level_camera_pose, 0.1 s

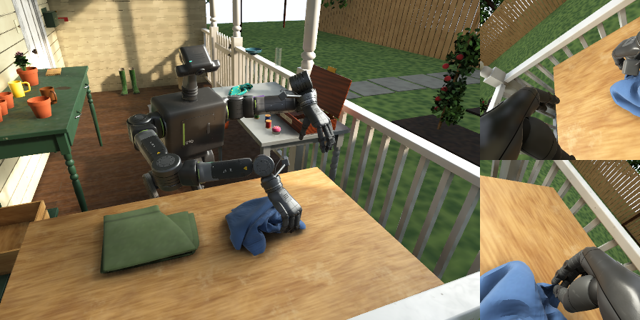R 159 695 781, 0 100 0, 73 0 -68, 0, tips 14 45 122, 21 56 126, 3 56 125, -12 50 122, -28 52 110. L 265 508 1014, 0 100 0, -56 0 83, 96, tips 15 12 123, 21 -106 124, 4 -106 125, -13 -107 122, -28 -104 102. Base. Camera 756, 0 50 87, 100 0 0
R540674445500600500573500432000t500500500i500500500m500500500r500500500l500500500 L566627504500600500444500583096t500500500i500500500m500500500r500500500l500500500 B500500500

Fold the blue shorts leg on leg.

R540671445500600500573500432000t506531481i498478490m501489495
